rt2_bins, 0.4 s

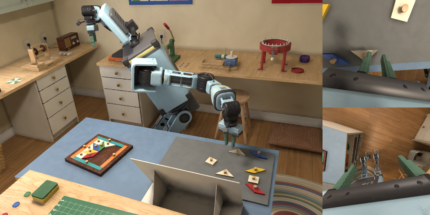R 390 -185 448, 0 0 -100, 0 -100 0, 110. L -305 643 67, 0 -1 -100, 68 -74 1, 26. Base. Camera 110 1813 971, -6 -87 -48, -99 11 -8

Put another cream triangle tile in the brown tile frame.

0 128 128 128 128 128 128 0 100 132 117 129 128 132 194 128 128 128
